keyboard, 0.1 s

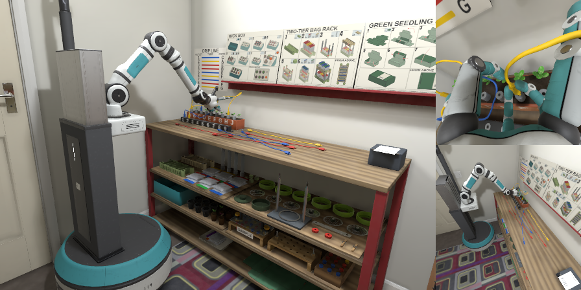R 3 250 1931, 46 31 84, 5 93 -37, 22, tips 0 -19 132, 112 -37 129, 11 16 133, -11 16 133, -113 -36 129. Base. Camera 1173, 1 27 96, 100 -2 0

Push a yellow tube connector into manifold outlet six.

> a3 f1 s4 k1 j1 x3
